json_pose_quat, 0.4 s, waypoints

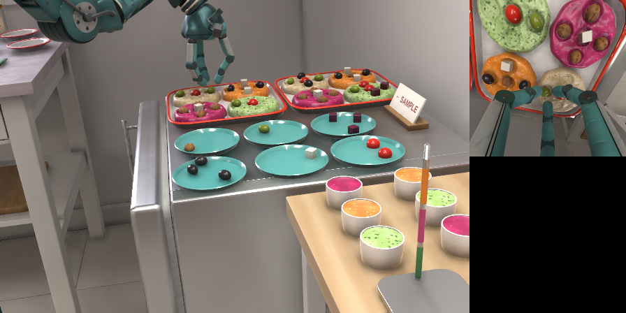R 383 415 907, 0 0 -100, -100 2 0, 22, tips 0 -20 152, 16 9 152, -17 10 152. Base. Camera 601 -752 1235, -14 90 -41, 99 11 -8
{"arm": {"position": [0.383, 0.415, 0.907], "rotation": [0.000, -0.701, 0.713, -0.001], "gripper": 0.022, "thumb": [0.000, -0.020, 0.152], "index": [0.016, 0.009, 0.152], "middle": [-0.017, 0.010, 0.152]}, "base": [0.000, 0.000, 0.000]}

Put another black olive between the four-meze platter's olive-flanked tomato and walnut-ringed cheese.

{"arm": {"position": [0.410, 0.286, 0.912], "rotation": [-0.001, -0.533, 0.846, -0.001], "gripper": 0.024, "index": [0.018, 0.010, 0.152]}}
